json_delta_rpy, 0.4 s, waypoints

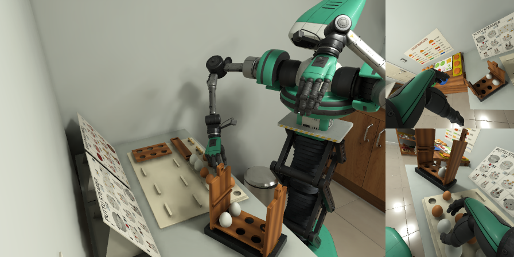R 354 -249 85, -10 33 -94, 94 33 1, 53, tips 15 13 124, 24 81 125, 7 82 125, -10 40 66, -21 39 60. L 457 125 512, 0 0 -100, -100 0 0, 96, tips 15 12 123, 21 -106 124, 4 -106 125, -13 -107 122, -28 -104 102. Base. Camera 1245 402 829, -66 -61 -44, -66 75 -4

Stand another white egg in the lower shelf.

{"right": {"position": {"x": -1.0, "y": 0.0, "z": -27.0}, "rotation": {"roll": -0.2, "pitch": 0.5, "yaw": -0.5}, "grip": 0.44, "thumb": {"thumb_x": 0.0, "thumb_y": 6.0, "thumb_z": 0.0}, "index": {"index_x": 0.0, "index_y": -5.0, "index_z": 0.0}, "middle": {"middle_x": 0.0, "middle_y": -5.0, "middle_z": 0.0}, "ring": {"ring_x": -0.1, "ring_y": -0.7, "ring_z": -0.1}, "little": {"little_x": 0.3, "little_y": -0.1, "little_z": 0.0}}, "left": {"position": {"x": -0.2, "y": -0.1, "z": 0.1}}}
